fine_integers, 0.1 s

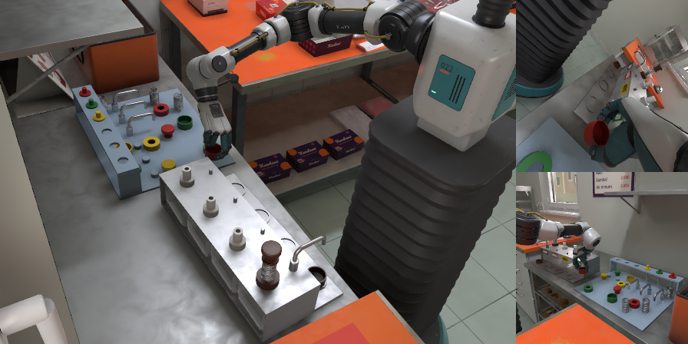R 360 -471 894, 21 -4 -98, 10 99 -2, 44, tips 15 16 125, 24 75 125, 7 75 126, -9 40 57, -21 40 52. Base. Camera 1085 408 1834, -54 -52 -67, -74 67 7
35989,-47114,89445,1444,29271,-399,4372,1481,1639,12450,2408,7481,12543,663,7539,12551,-938,4042,5735,-2102,4003,5235,0,0,0

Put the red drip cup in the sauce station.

36325,-41191,89463,337,29228,-194,2897,1555,2798,12256,2344,6891,12445,647,6924,12412,-992,4099,5668,-2081,4053,5189,-9,13,1
